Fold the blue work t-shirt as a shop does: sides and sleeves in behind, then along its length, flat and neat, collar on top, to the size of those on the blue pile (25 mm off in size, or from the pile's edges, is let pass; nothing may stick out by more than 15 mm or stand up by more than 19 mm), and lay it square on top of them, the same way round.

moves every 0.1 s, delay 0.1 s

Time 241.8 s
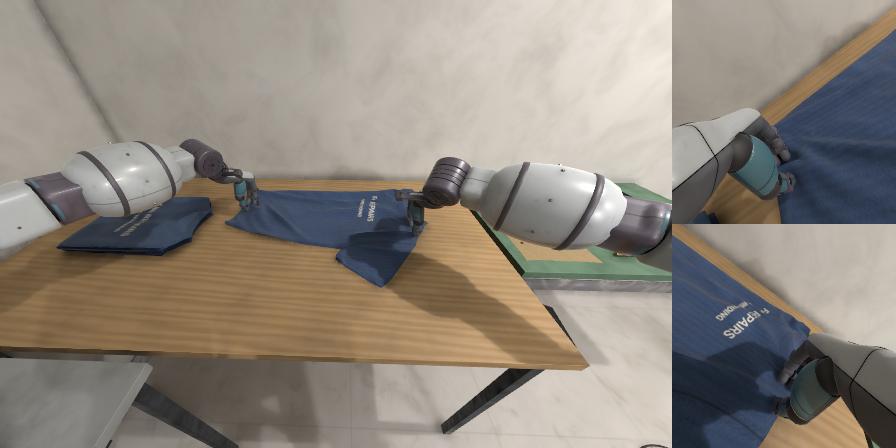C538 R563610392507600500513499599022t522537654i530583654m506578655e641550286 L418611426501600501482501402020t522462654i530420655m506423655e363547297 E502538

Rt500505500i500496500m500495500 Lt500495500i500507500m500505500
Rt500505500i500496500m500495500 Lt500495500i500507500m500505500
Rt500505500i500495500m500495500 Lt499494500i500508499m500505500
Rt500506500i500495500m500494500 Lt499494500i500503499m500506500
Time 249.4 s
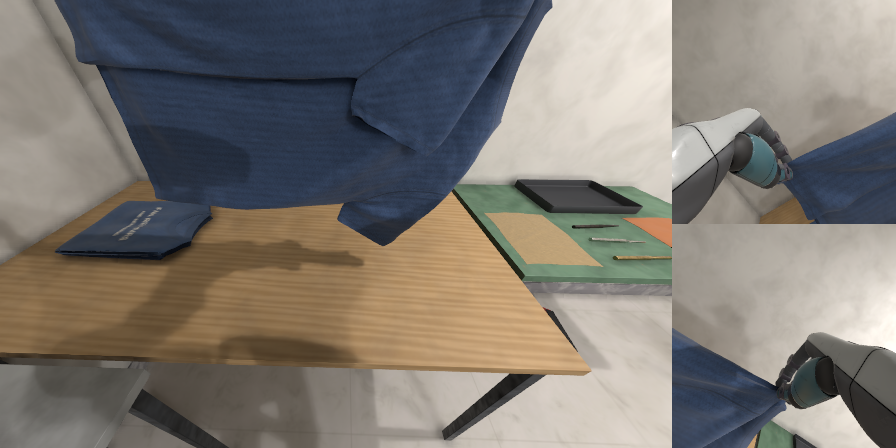C536 R562470346508588547499453588000t522557652i531571655m506555651e648499267 L409471351502588547497547412000t521450654i529430655m505435655e337513255 E502536

E494464
hold
hold
hold
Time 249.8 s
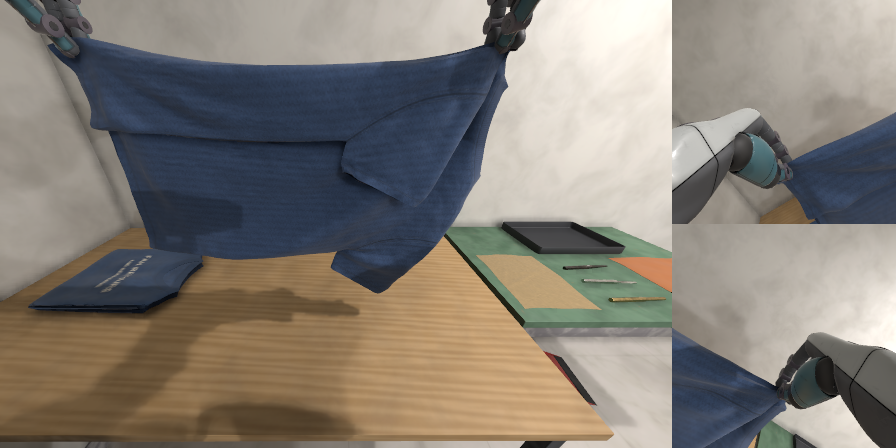C526 R558474347507588547497453588000t522557652i531571655m506555651e647503270 L405475347500588547500547412000t521450654i529430655m505435655e337517248 E500526

hold
hold
hold
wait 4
R500504500 L500503500
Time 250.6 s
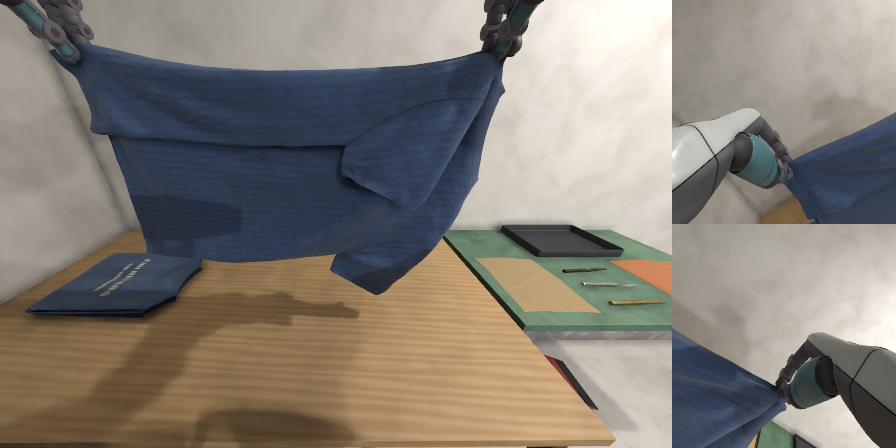C526 R558474347507588547497453588000t522557652i531571655m506555651e647503270 L405475347500588547500547412000t521450654i529430655m505435655e337517248 E500526

R500508500 L500508501
R500513501 L500512502
R500516503 L499515502
R500519505499500500500 L500518504499500500500
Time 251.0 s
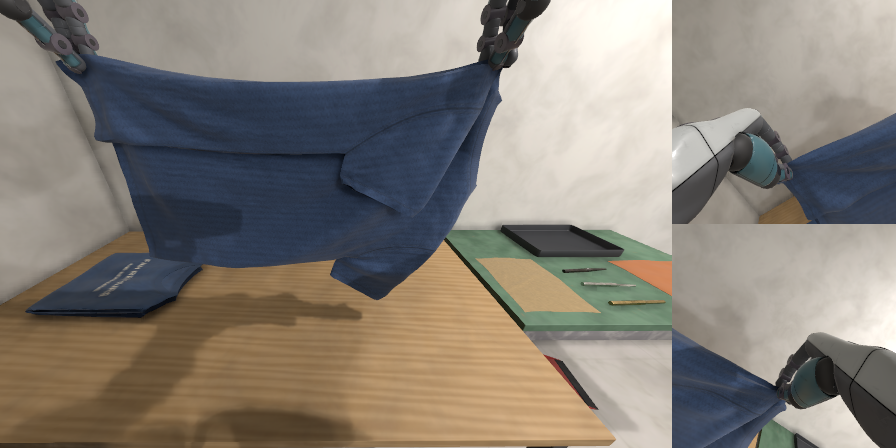C526 R558478347507588547497453588000t522557652i531571655m506555651e648504270 L405479347500588547500547412000t521450654i529430655m505435655e336518247 E500526

R500520506 L500520506
R500521508499500501500e504509498 L500522509499500500500
R501520512e503507498 L500523511499500500500
R501518518499500500500 L500523516499500500500
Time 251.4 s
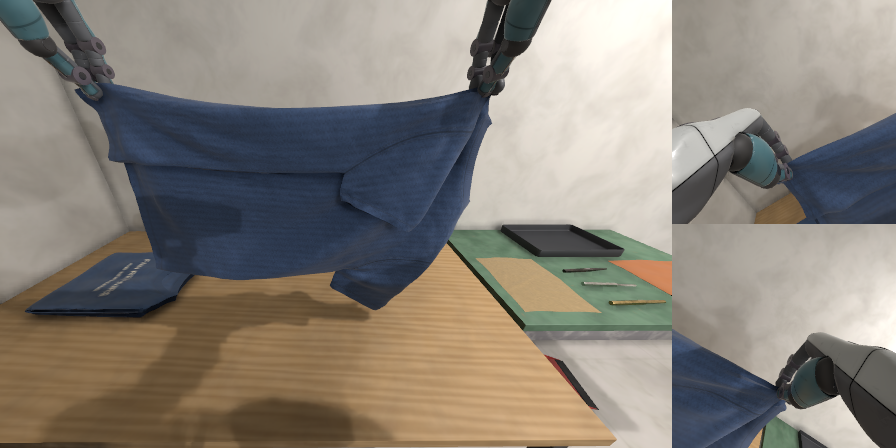C526 R558487350506589546497455589000t522557652i531571655m506555651e649508269 L405487350500589546500546411000t521450654i529430655m505435655e335522245 E500526

R500517524499500500500 L500522521499500500500
R500516528499500500500 L500522524
R500513530499500500500 L500520525499500500500
R500511530499501500500e494503511 L500519521e503503506
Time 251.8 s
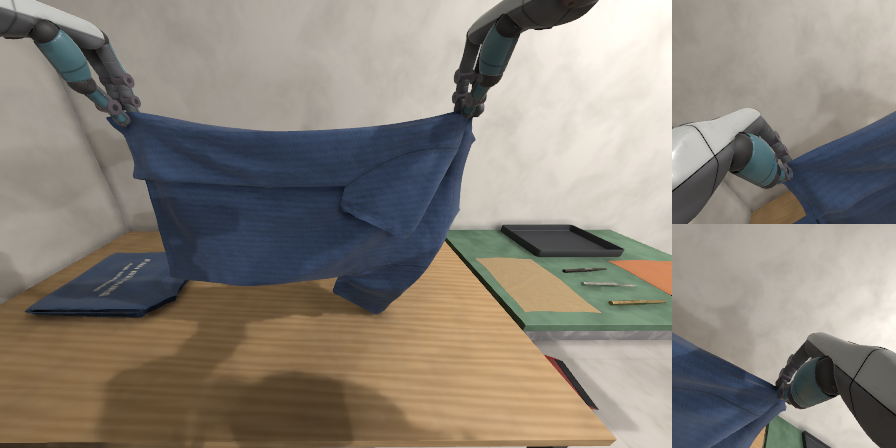C526 R558494361506590544497456590000t522558652i531571655m506555651e649512272 L405497359500590544500544410000t521450654i529430655m505435655e335525247 E500526

R500511529499500500500e493502510 L500517518499500500500e502500505
R500510528499500500500e493504511 L500516517499500500500
R500509529499500500500e492504512 L500516517499500500500
R501510530e492503511 L500517518499500500500
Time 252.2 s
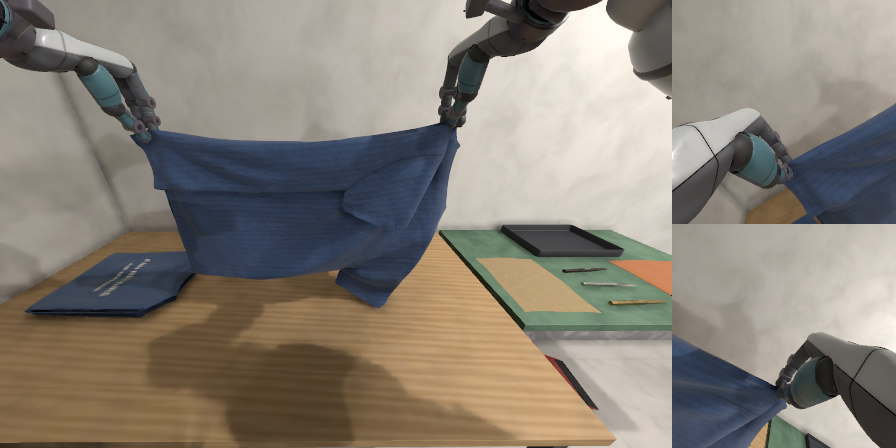C526 R558498374506591542497459591000t522558652i531571655m506555651e646513277 L405505368500591542500542409000t521450654i529430655m505435655e336526250 E500526

R501512529499500500500 L499517518499500500500
R500513528 L500516517499500500500
R500514527499500500500 L501517517499500500500
R500515526 L501517518499500500500
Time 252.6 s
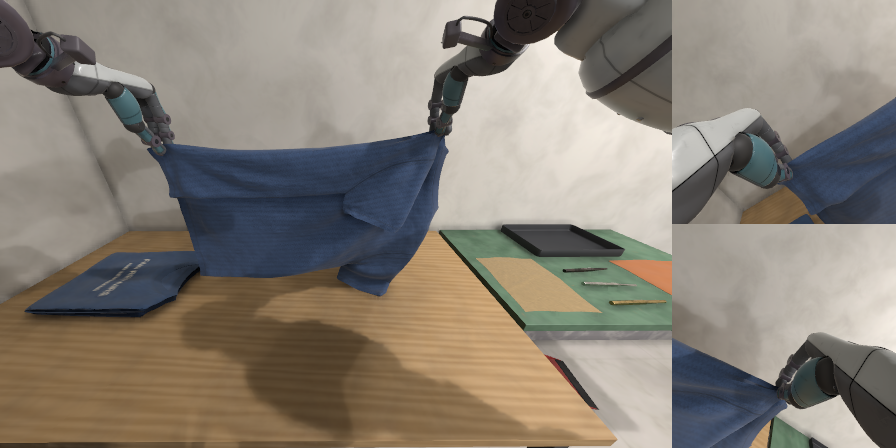C526 R558503386506592540497461592000t522558652i531571655m506555651e642515282 L405512375500592540500540408000t521450654i529430655m505435655e337527253 E500526

R500516526499501500500e492503510 L501516519499500500500
R500517526 L500516520498500500500
R500517525499500500500 L500515521
R500519525 L500514523499500500500
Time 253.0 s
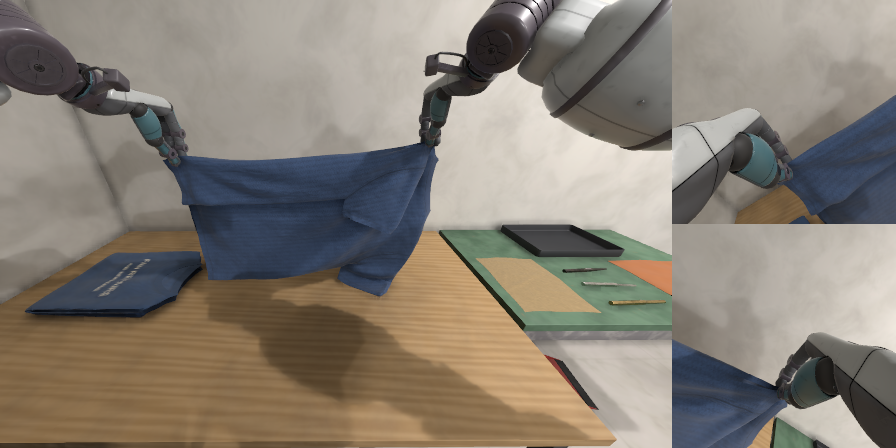C526 R558511398507593537498463593000t522558652i531571655m506555651e638518287 L405520384500593537500537407000t521450654i529430655m505435655e339529258 E500526

R501519525499500500500 L500512525498500500500
R500520525499500500500 L500511527e509499518
R501520525498500500500 L500512529499500500500e510498518
R501520523498500500500e491504509 L500511529498500500500e512499519
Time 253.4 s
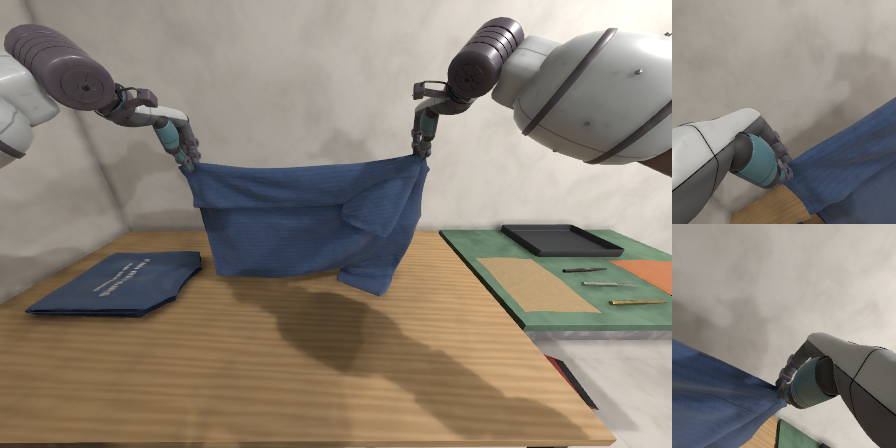C526 R558520409507594535498465594000t522558652i531571655m506555651e634521292 L405525395500594535499535406000t521450654i529430655m505435655e342530265 E500526

R500520522498500500500e491504509 L500512528e511500518
R500519523e490507509 L500513528499499500500
R500519523499501500500e489507511 L500514529498499500500
R500518523498501500500e487505512 L500515529498500500500
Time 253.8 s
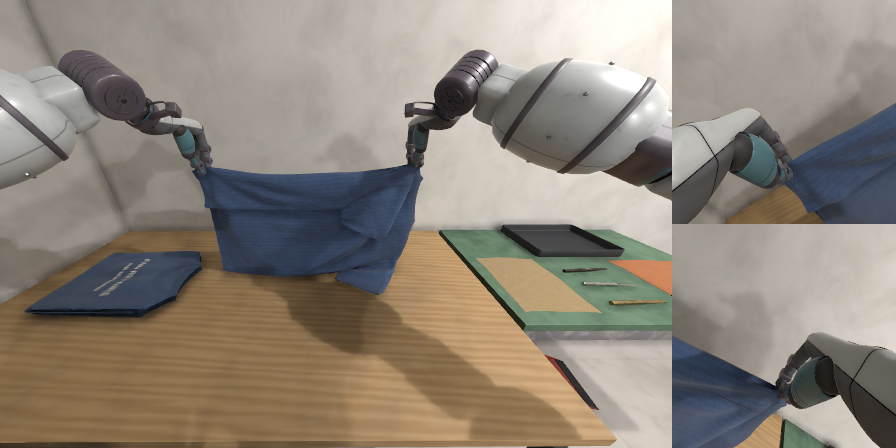C526 R558528419507595532498468595000t522558652i531571655m506555651e630524297 L405531408500595532500532405000t521450654i529430655m505435655e348529273 E500526

R501520522498500500500e490506509 L500517528498500500500
R500521515498500500500 L500518524498500500500
R500522507497500500500 L500520518497500500500
R500525497496500500500 L500524512496500500500
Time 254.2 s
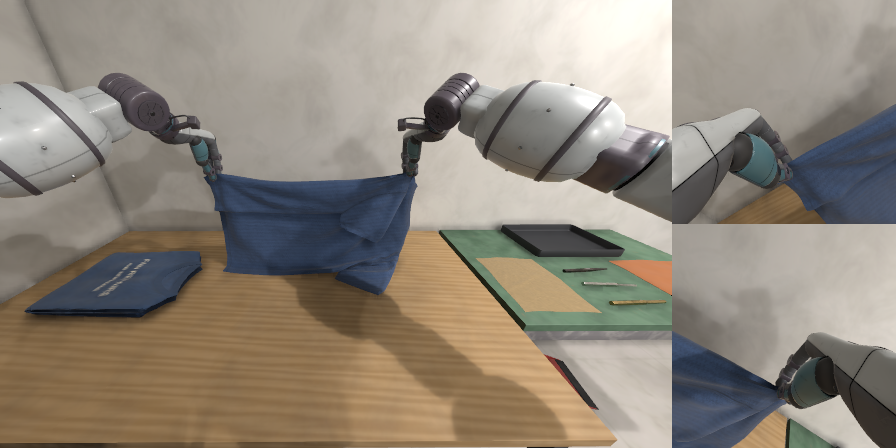C526 R558537427507596527498473596000t522558652i531571655m506555651e625526301 L405539419501596527500527404000t521450654i529430655m505435655e354530282 E500526

R500527490495501500500 L500527506495500500500
R500525484494501500500 L500525495495500501500
R500523480494500500500e510504492 L499522485495500501500
R500519476496500500500 L499518479496500500500
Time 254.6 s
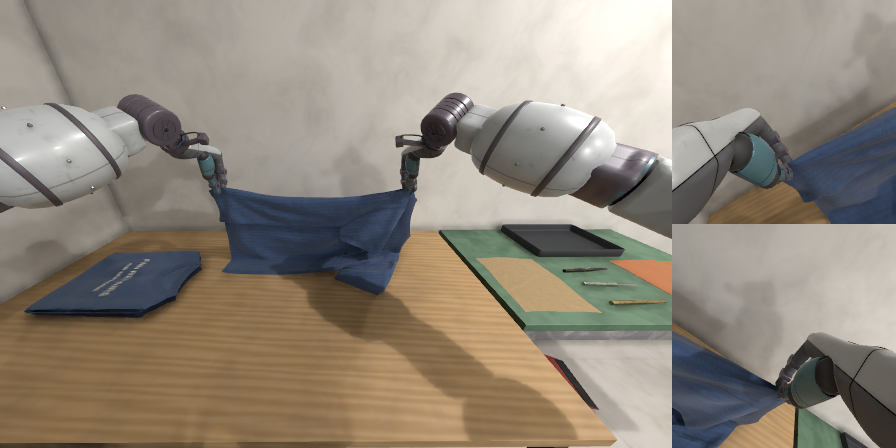C526 R558549421507598520499480598000t522558652i531571655m506555651e627531300 L405550419500598520499520402000t521450654i529430655m505435655e356534284 E500526

R500516474496500500500 L500516478496500499500
R500516474496501500500 L500517478496500500500
R500516475496501500500 L500516478496500500500
R500517475496500500500 L500516478496500500500
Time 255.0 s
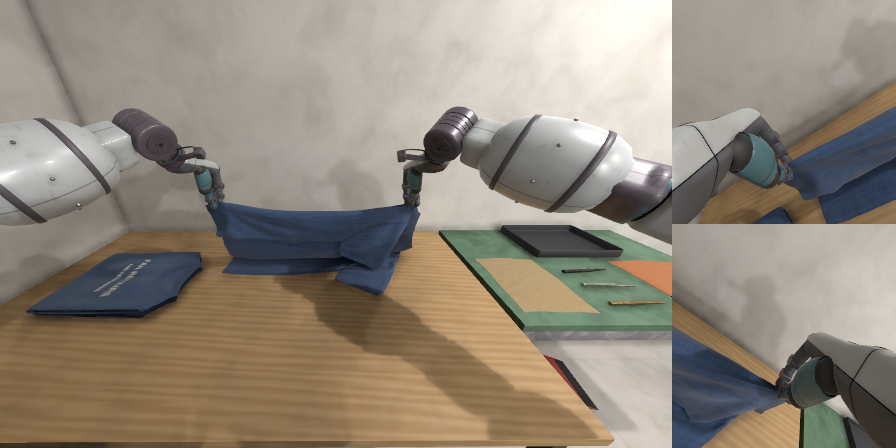C526 R558557411507599515500485599000t522558652i531571655m506555651e632533296 L405558410500599514500514401000t521450654i529430655m505435655e351537280 E500526

R500517475496500500500e511502490 L499517478496500500500e490502486
R500518475496500501500 L500518477496500500500
R500519476496500500500 L500519478497500499500
R500520477496500500500 L500521478497500500500
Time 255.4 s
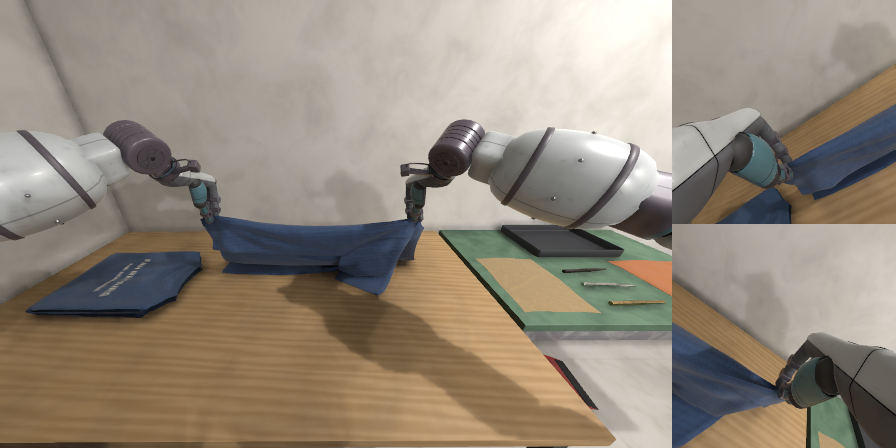C526 R558565400507599510500490599000t522559652i531571655m506555651e637535291 L405565400500600510500510400000t521450654i529430655m505435655e347538273 E500526

R500521478496500500500 L499521479496500500500
R500521479496501500500 L500521479496500500500
R501521479496501500500 L500522479497500500500
R500522479497500500500e508505491 L500522480497500500500
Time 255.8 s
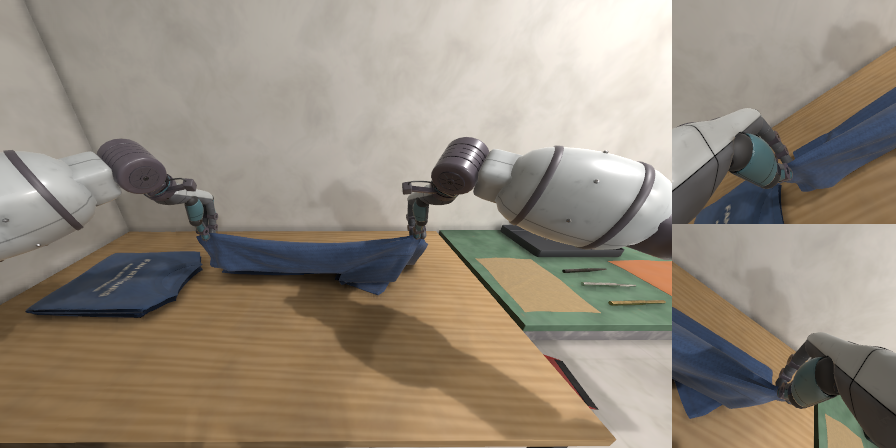C526 R558574390507600505500495600000t522559652i531572655m506555651e641539287 L405575390500600505500505400000t521450654i529430655m505435655e343541267 E500526

R500520481498500500500e508504491 L500521481497500499500e493502487
R500519483498500500500e507505492 L500519483
R500517485498500500500 L499516486498500500500
R500515488498500500500 L500515488
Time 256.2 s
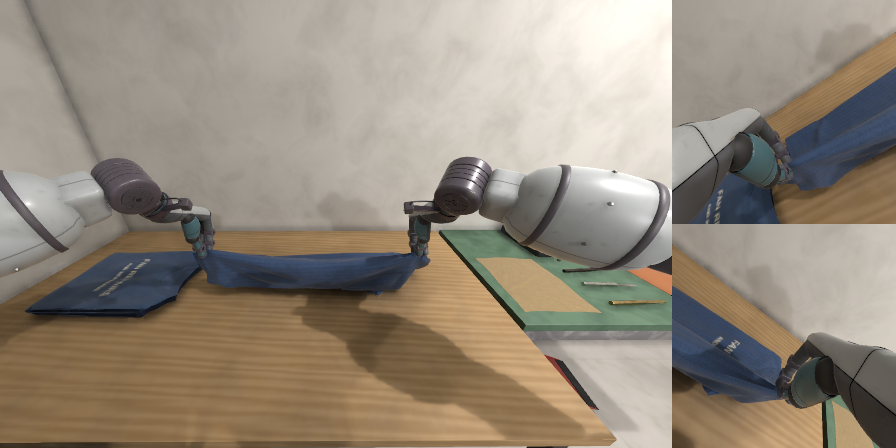C526 R558583382507600502500498600000t522559652i531572655m506555651e645541283 L405584382500600502500502400000t521450654i529431655m505436655e340542261 E500526

R500512491 L500511491
R500509493498500500500 L500509493499500500500
R500506494 L500507494
R500504497
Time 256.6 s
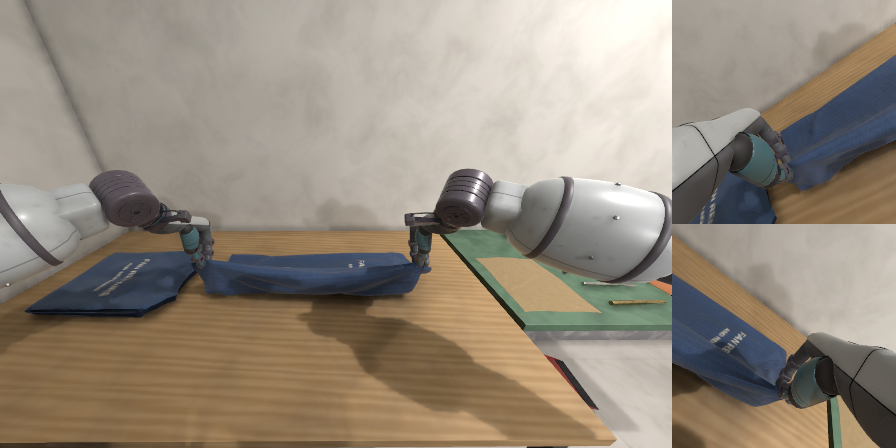C526 R558587378507600500500500600000t522559652i531572655m506555651e646543281 L405588378500600501500501400000t521450654i529431655m505436655e338544258 E500526

L500501499
hold
hold
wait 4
E502511
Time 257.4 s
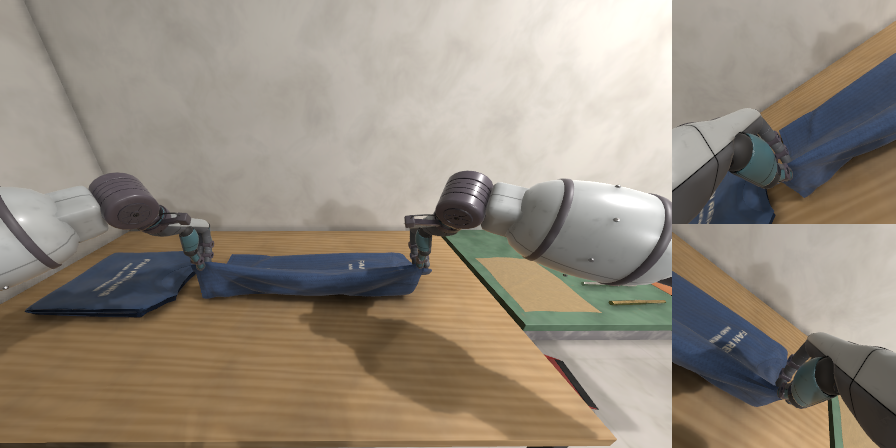C526 R558588377507600500500500600000t522559652i531572655m506555651e646544281 L405589377500600500500500400000t521450654i529431655m505436655e338544258 E500526

E507533
E511553
E512556
E509539
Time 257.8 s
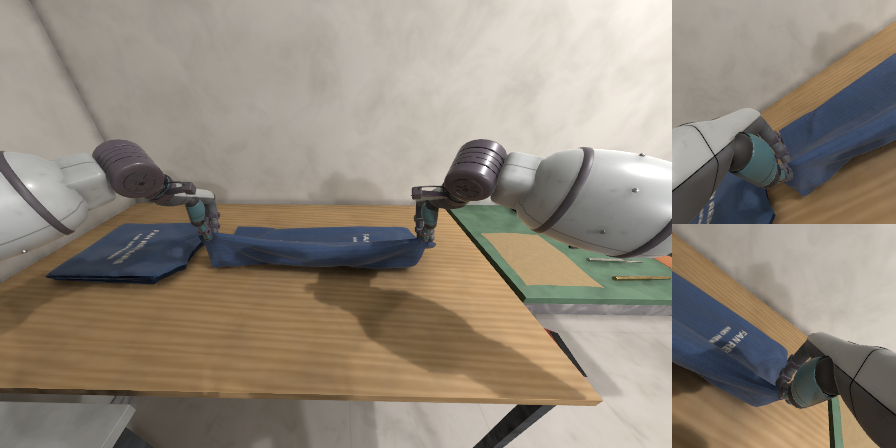C534 R563585376507600500503500600000t522559652i531572655m506555651e648540278 L410586381500600500497500400000t521450654i529431655m505436655e339541264 E502534

hold
hold
hold
hold
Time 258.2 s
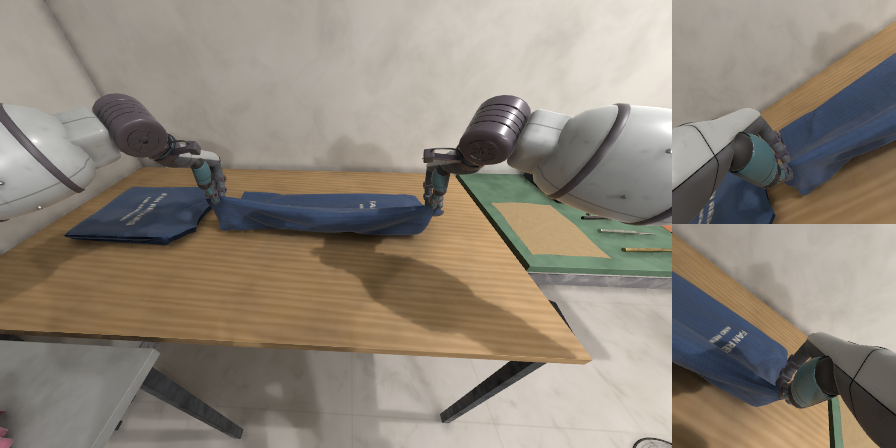C540 R566583376507600499506500600000t522559652i531572655m506555651e649538275 L414584385500600500494500400000t521450654i529431655m505436655e340539269 E503540

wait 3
R500498503 L500497503
R500495506501500500500 L500495506
R501492510 L500492510501500500500
R501489513502500500500 L501490512502500500500
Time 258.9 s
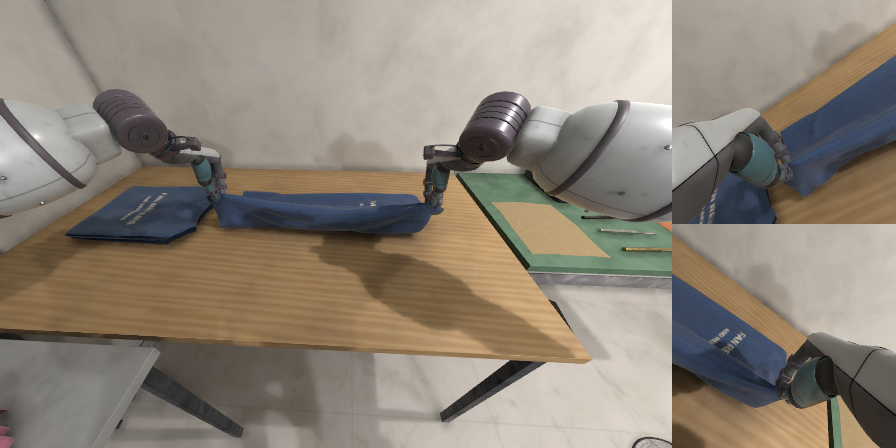C540 R566581378507600500506499600000t522559652i531572655m506555651e649538276 L414582386500600501494501400000t521450654i529431655m505436655e340538270 E503540

R501486516502500500500 L501488515502500500500
R501485519503500500500e494493508 L501486517502500500500
R501483523503500500500e493491509 L501483520503500500500e507494512
R501480525503500500500 L501482522504500500500e508493513
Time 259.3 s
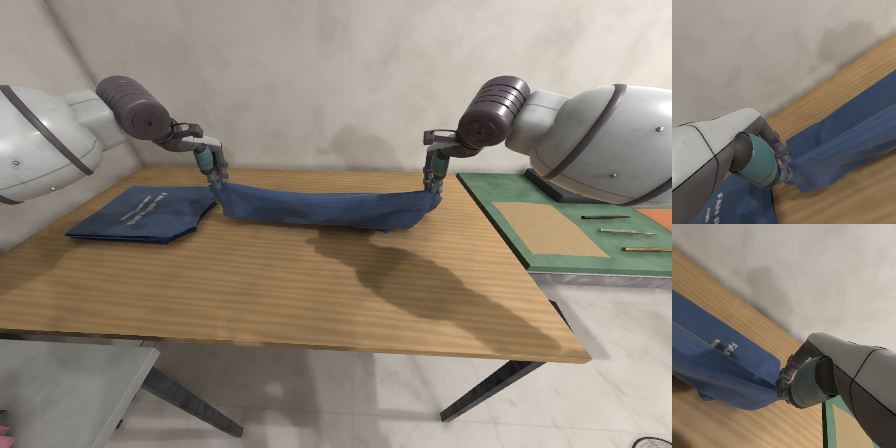C540 R567575386507600503506496600000t522559652i531572655m506555651e647536279 L414576394500600504494504400000t521450654i529431655m505436655e343538274 E503540

R502479525503500499500 L501481523504500500500
R502480525504500499500 L501482522503500500500
R501480526504500500500 L501481522503500500500
R502480526504499500500 L502482522504500500500
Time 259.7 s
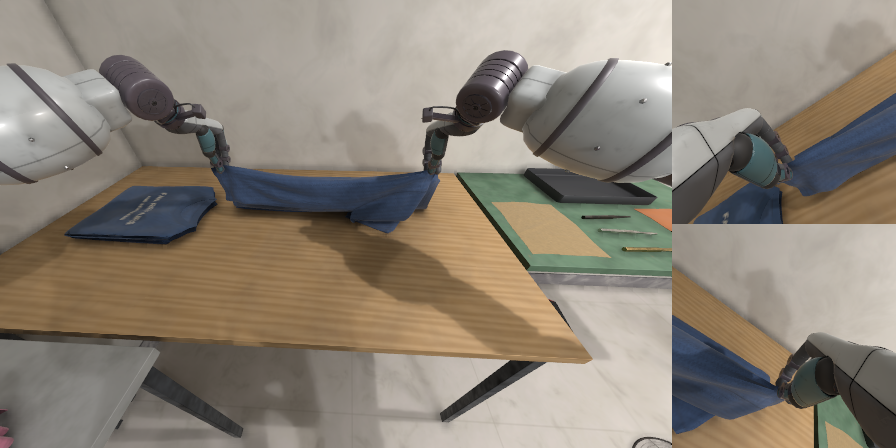C540 R567566397508599508506492600000t522559652i531572655m506555651e643533284 L415568404500600508494508401000t521450654i529430655m505435655e346535280 E503540

R501479526504499500500e491491509 L502482522504500500500
R501479525504500500500 L501482522504500500500
R501478525504500499500 L501481522504500500500
R501480525504500499500 L502483521504500499500
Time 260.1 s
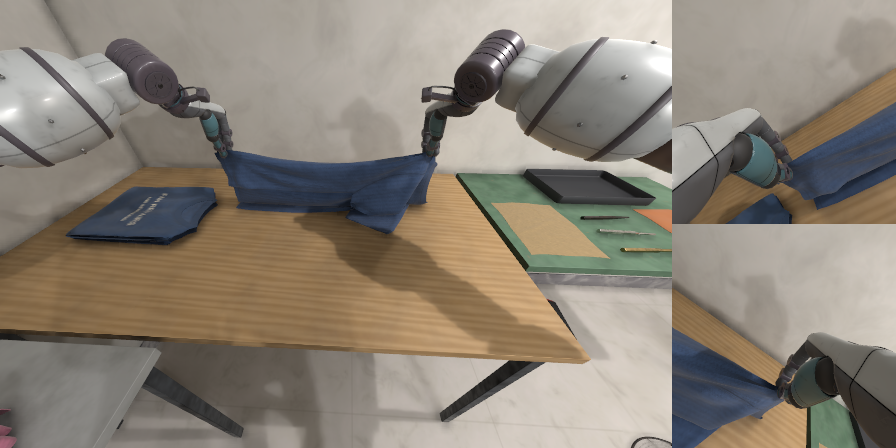C540 R568558409508599513505487599000t522559652i531572655m506555651e638531289 L415561414501599513494513401000t521450654i529430655m505435655e351534286 E503540

R501481526504500500500 L502483521504500499500
R502483527504500500500 L501485521504500500500
R502483530504500500500e486492512 L501487522504500500500
R502485533504500500500 L502488522503499500500e511494512
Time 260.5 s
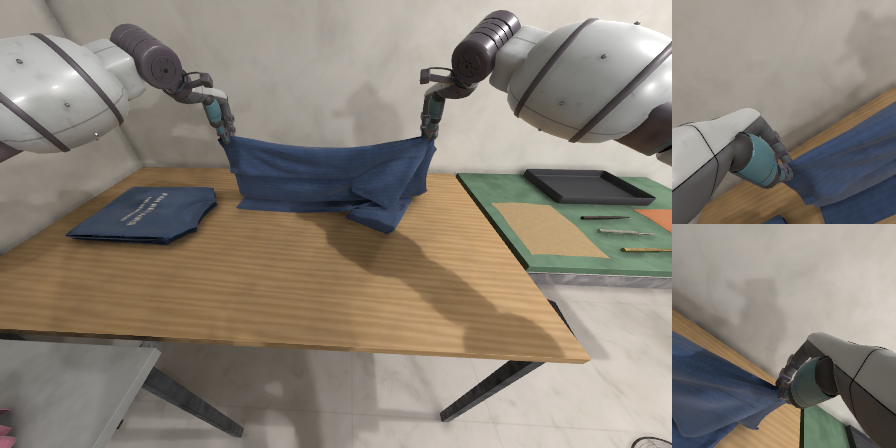C540 R569550420508598517504482598000t522559652i531571655m506555651e632528295 L416554423501598519494519402000t521450654i529430655m505435655e355533291 E503540

R502487533504500499500 L501490520503499500500e511493512
R501492528 L501493516503500500500e508497508
R501503511 L500502504501500500500
R500516493499500500500 L499510491499500500500
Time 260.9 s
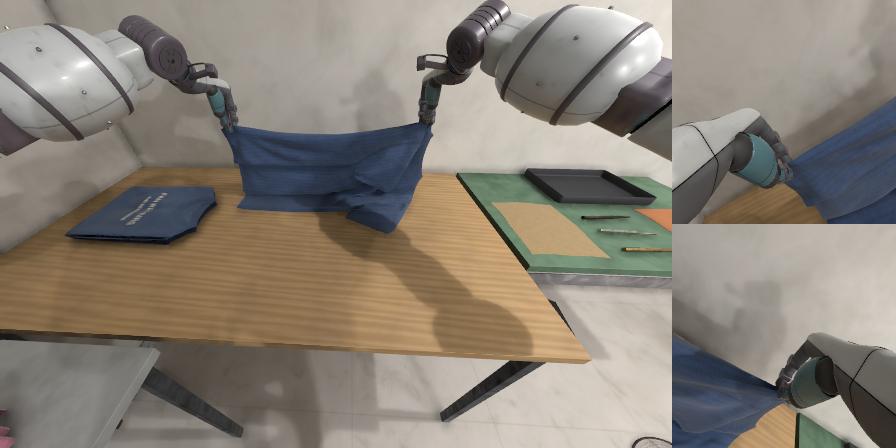C540 R569545433508598521504479598000t522559652i531571655m506555651e624525301 L417550431502598522495522403000t521450654i529430655m505435655e360531296 E503540

R500520479498500500500 L499512481498500500500
R499518473498500500500 L499512477497500500500
R498517471498500500500 L499513476497500500500
R498516471497500501500 L498514475498500500500
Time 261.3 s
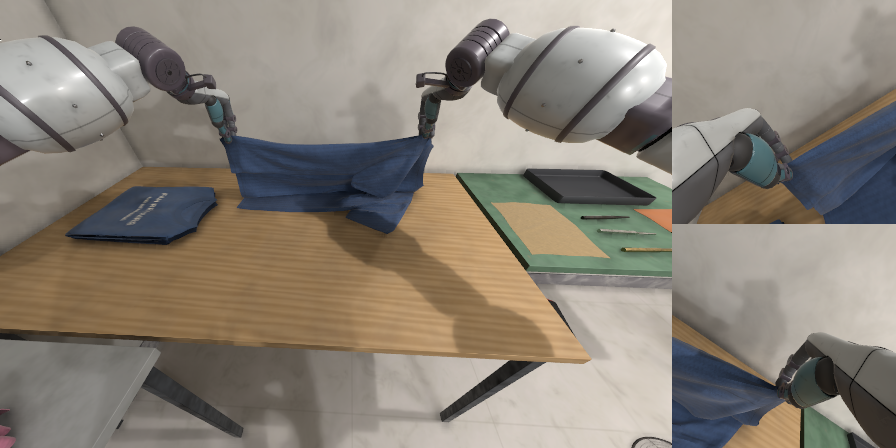C540 R569553424508598518504481598000t522559652i531571655m506555651e629529298 L416556423501598518495518402000t521450654i529430655m505435655e356533292 E503540

R499517471e517504485 L497514475498500500500e486502483
R499517471498500500500 L497515475498500500500e485501481
R499517472 L498516474
R499519473 L498518474
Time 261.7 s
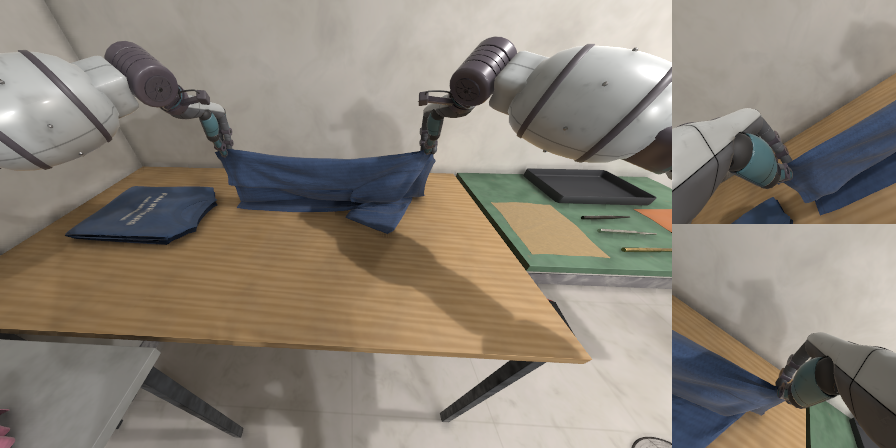C540 R568561412508598516504484599000t522559652i531572655m506555651e636531291 L415562412501599517495517402000t521450654i529430655m505435655e350534285 E503540

R499521475500500500500 L498519475500500500500
R498523475501500500500 L498520476501500500500
R498523475 L499521475
R499523476501500500500e513508484 L499521475501500500500
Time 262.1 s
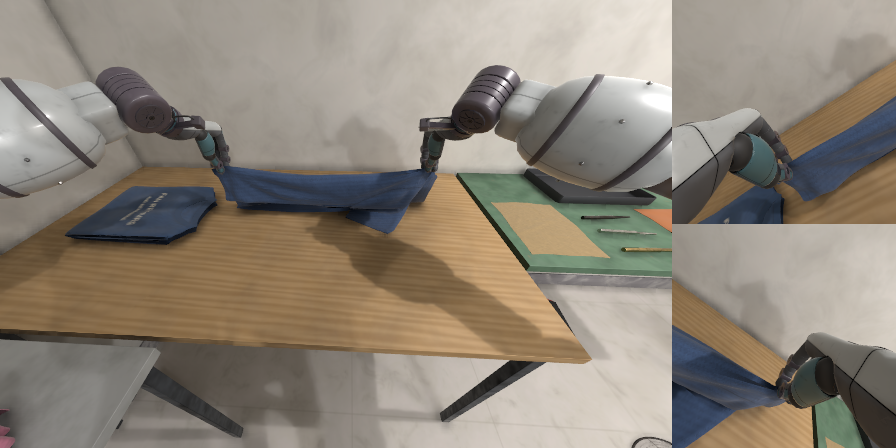C540 R568570400508598517504482598000t522559652i531572655m506555651e642536284 L414571401501598518495518402000t521450654i529430655m505435655e344537276 E503540

R499523476502500500500e513507484 L498521475502500500500
R498524476502500500500e512509484 L498521476503500499500e488503478
R499522478502500500500 L499520478503501499500
R499518482503500500500 L499516481
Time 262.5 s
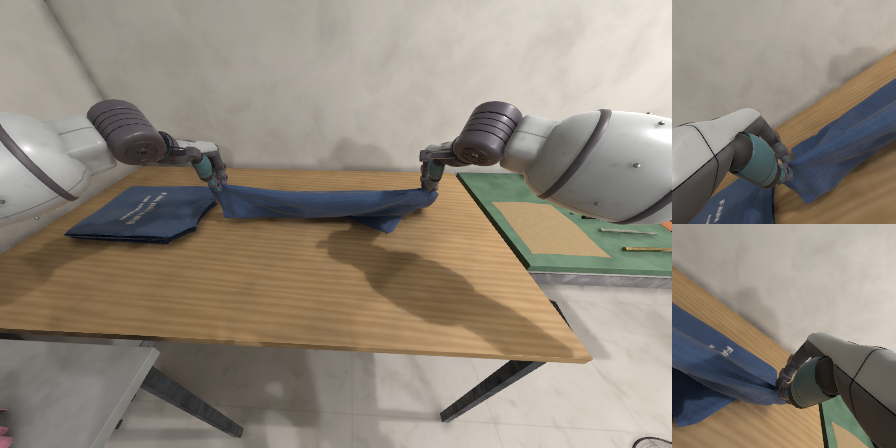C540 R567580390509597521504479598000t522559652i531571655m506555651e648540277 L414579391501598522495522403000t521450654i529430655m505435655e338540266 E503540

R499518484503500500500 L499515483502500500500
R499515487502499500500 L499512487502500500500
R500511490 L499509490501500500500
R500507493501500500500 L500507493501500499500
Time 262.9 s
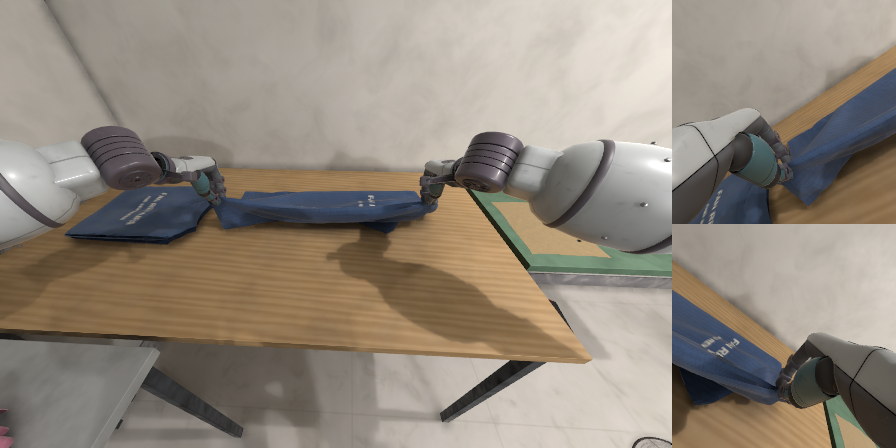C540 R567587384509597525503475597000t522559652i531571655m506555651e651544272 L414585384501597525494525403000t521450654i529430655m505435655e335541258 E503540

R500504497 L499504496
hold
hold
hold
hold
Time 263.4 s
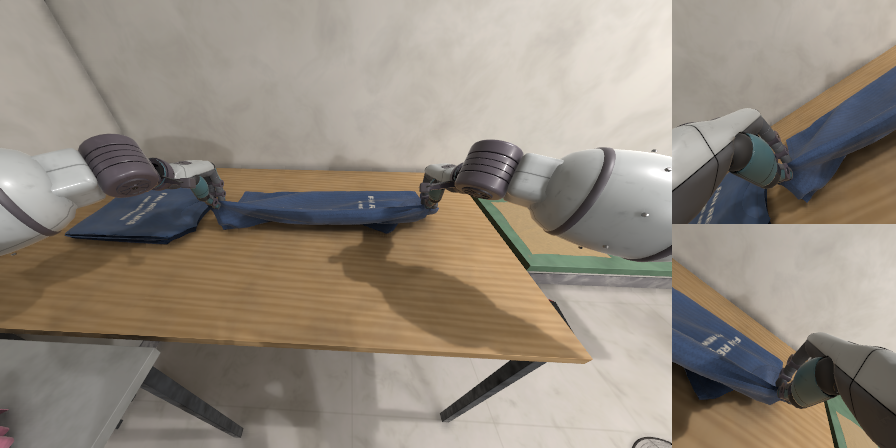C540 R567588383509596525504474597000t522559652i531571655m506555651e652545271 L414587382502597526495526404000t521450654i529430655m505435655e334541256 E503540

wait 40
R500499500501500500500 L500496502501500500500
R500497501502500500500 L500492505502500500500
R500495503503500500500 L501488509503500500500
R501494504503500500500 L501485512503500500500
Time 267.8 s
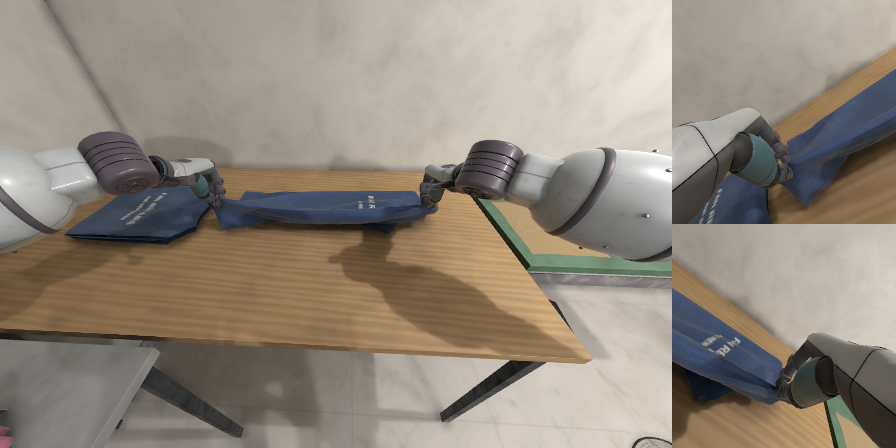C540 R567587383509596527504473596000t522559652i531571655m506555651e652545271 L414585384502596527494527404000t521450654i529430655m505435655e334541257 E503540

R501494505504500500500 L500484515504500500500
R500494507506499500500 L500485518506500500500
R500494509507499500500e500500499 L501487520507500500500
R501495510507500500500 L502491522507500499500
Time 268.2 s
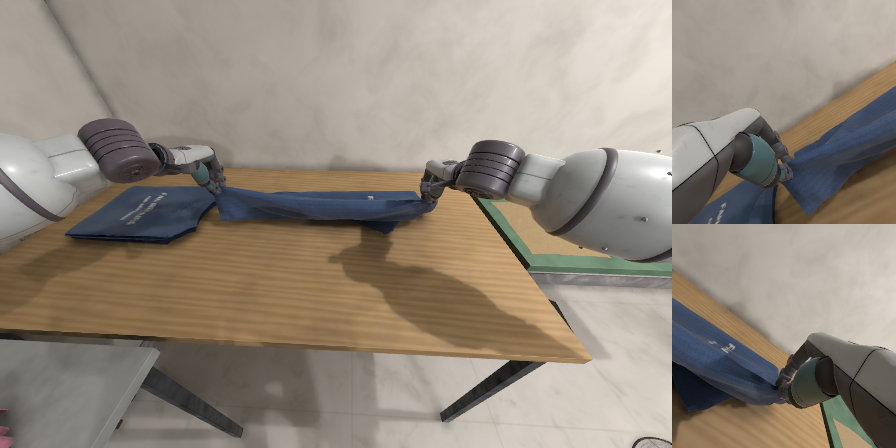C540 R567585386509594533503467594000t522559652i531571655m506555651e652545270 L414578390502594533494533406000t521450654i529430655m505435655e336541260 E503540

R501498512508500500500 L501497525508500499500
R501501514508499499500 L501503527508500500500
R501501516508499499500 L502507527508499500500e506507512
R501501515508499500500 L502511524508499499500e506507511
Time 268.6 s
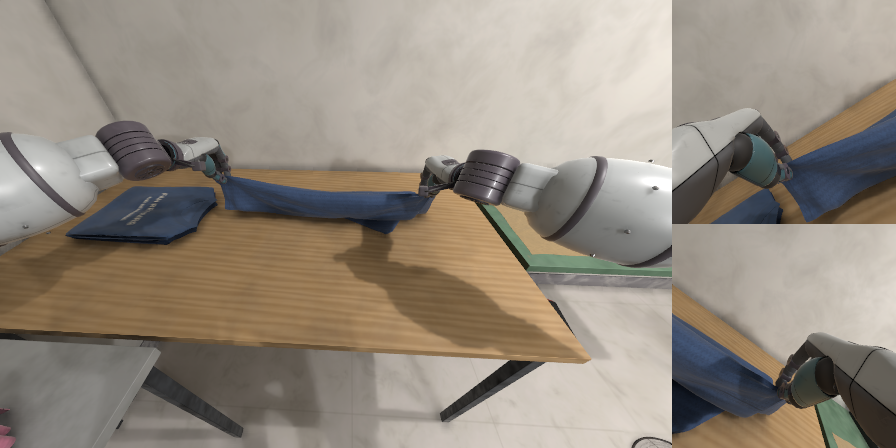C540 R567584391509590543502457590000t522559652i531571655m506555651e652547271 L415577402503590543494543410000t521450654i529430655m505436655e338544265 E503540

R500503508 L501512510506500499500
R500505500502500500500 L499513493
R499508493 L498513479
R499511489 L498514473
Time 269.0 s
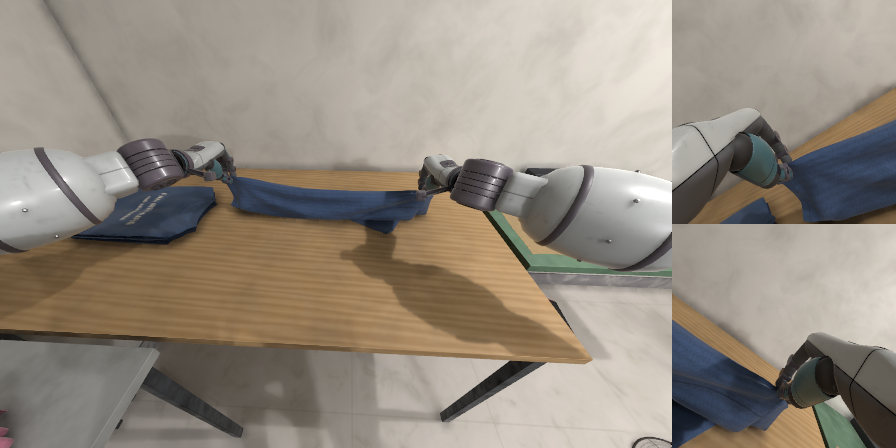C540 R567585395509587549501450587000t522559652i531571655m506555651e651550270 L415581406503587550495550413000t521450654i529430655m505436655e339546266 E503540

R500513488e503503494 L499515473
R500514488e503502494 L498515475
R499513487e504503493 L499516476
R499513485e503505493 L499516477
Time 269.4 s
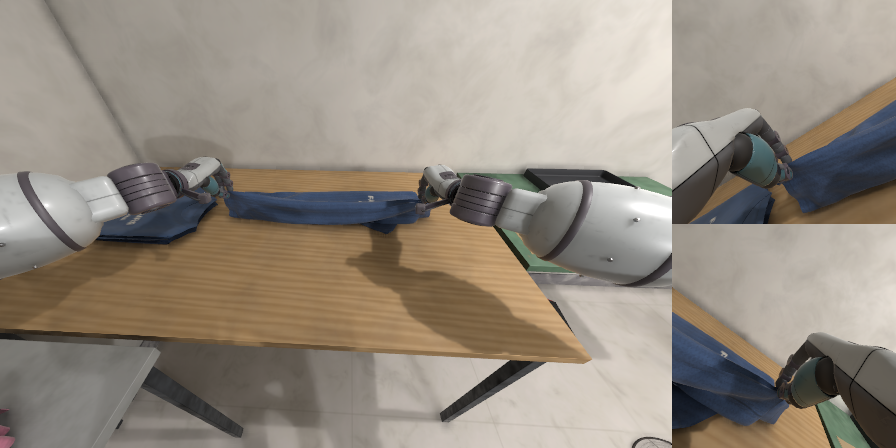C540 R567590391509586550501450587000t522559652i531571655m506555651e653552268 L414588395503586550495550414000t521450654i529430655m505436655e335547258 E503540

R499513485e504505492 L498516477
R500514485e504504492 L498516477
R500514484 L499517477
R499514484 L499517478
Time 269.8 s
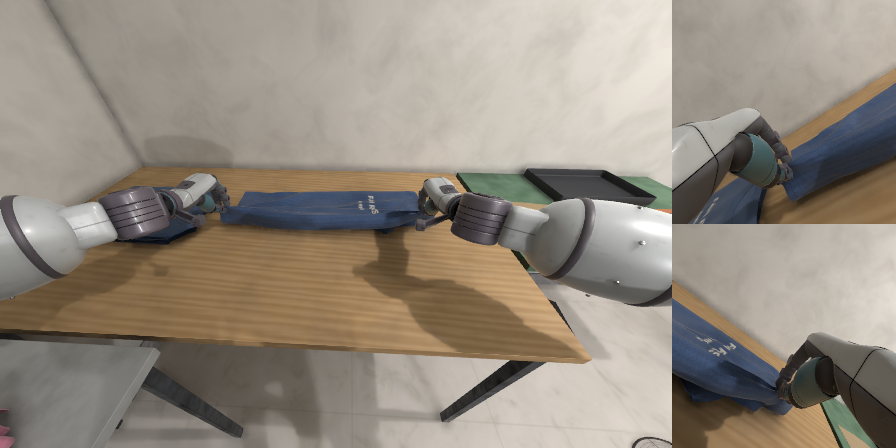C540 R567596384509586550501450587000t522559652i531571655m506555651e655554265 L414595385503586550495551414000t521450654i529430655m505436655e333547251 E503540

R499513485 L498516479
R499513486 L499516480
R499511488 L499514483
R499509489 L499511486
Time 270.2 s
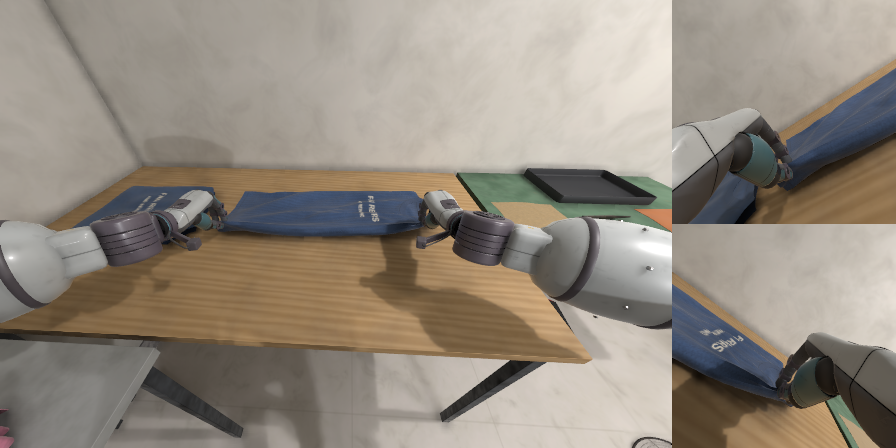C540 R566601377509586550501450587000t522559652i531571655m506555651e656556261 L413601376503586550495551414000t521450654i529430655m505436655e331547244 E503540

R500506492 L499508490
R500505495 L499506492
R499503497 L500503496
L500501499
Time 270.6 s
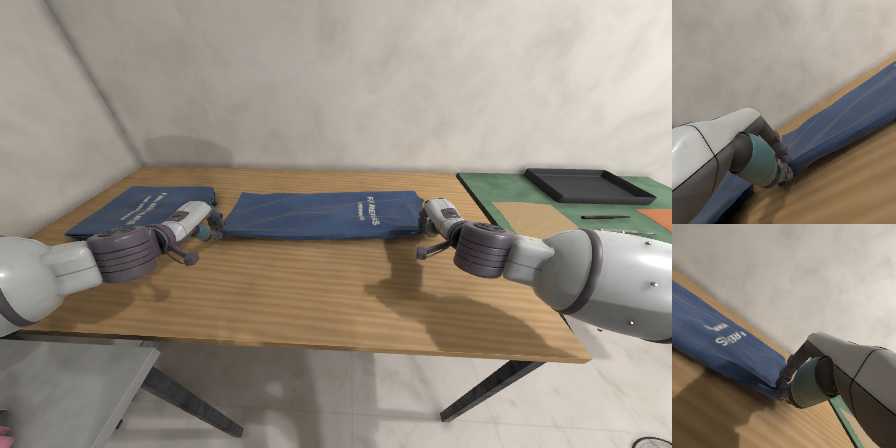C540 R566605374509586550501450587000t522559652i531571655m506555651e657557259 L413605371503586550495550414000t521450654i529430655m505436655e330546241 E503540

R500500500
hold
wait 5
R501500499 L499500499
R502500498 L498500498
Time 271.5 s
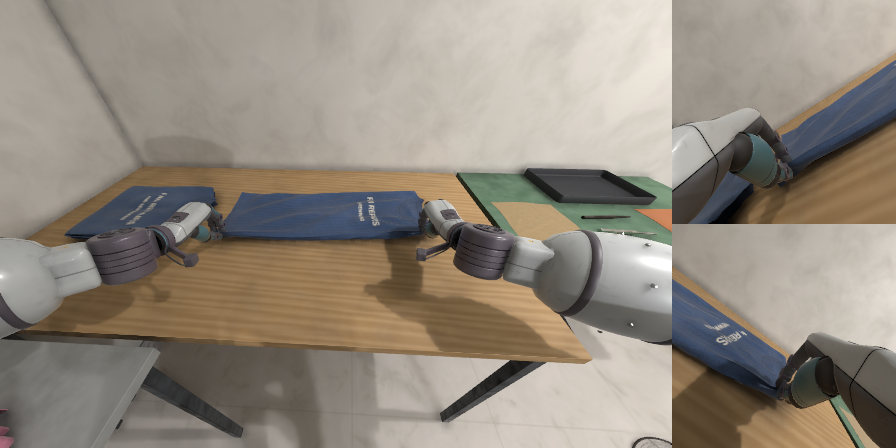C540 R566605373509586550501450587000t522559652i531571655m506555651e657557259 L413606370503586550495550414000t521450654i529430655m505436655e330546241 E503540

R502500496 L498500497
R502500496 L497500497
R503500496 L497501496
R504500496 L497501496
